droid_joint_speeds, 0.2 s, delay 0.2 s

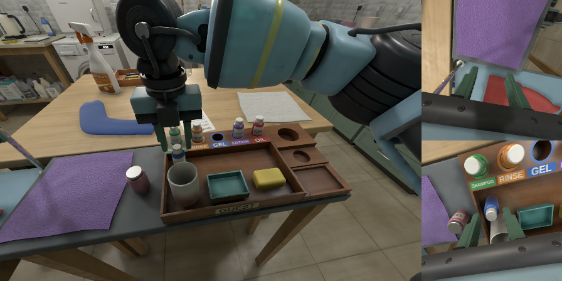R joints 140 8 -85 85 -75 98 -102, 494 23 102, 0 1 -100, 1 -100 -1, 40. L joints 144 60 -81 102 106 -113 -43, 481 341 149, -1 0 -100, -100 -1 1, 49. Torso joints 280. Base. Head -9 42. Camera 234 -13 337, 73 -11 -67, -15 -99 0

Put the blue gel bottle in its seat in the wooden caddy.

[-0.08, 0.01, -0.05, 0.05, -0.08, -0.07, 0.02, 0.64, 0.00, 0.00, 0.00, 0.00, 0.00, 0.00, 0.00, 0.56, 0.000, 0.000, 0.000, 0.00, 0.00, 0.00]
